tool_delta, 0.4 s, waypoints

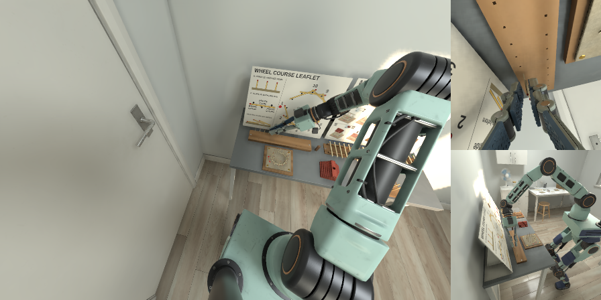R 248 594 504, -68 71 14, -21 0 -98, 12. Camera 649, 0 84 54, 100 0 0

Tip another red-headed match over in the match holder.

R504500504500500500500
